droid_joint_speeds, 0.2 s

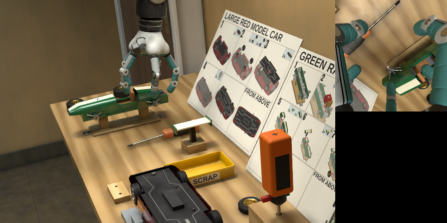R joints -12 32 96 1 63 -79, 566 113 141, -19 -2 -98, 1 100 -2, 107, tips 0 -62 146, 58 -19 147, 36 49 147, -36 50 147, -58 -19 146. Torso joints 679. Base. Camera 218 -1226 628, 26 89 -38, 94 -32 -11

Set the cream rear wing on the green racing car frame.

[0.39, 0.04, 0.03, -0.20, -0.31, -1.14, 0.29, 0.000, -0.010, 0.000, 0.012, -0.003, 0.000, 0.011, 0.017, 0.000, -0.007, 0.012, 0.000, -0.017, -0.006, 0.000, 0.000, 0.000, 0.000, 0.00]
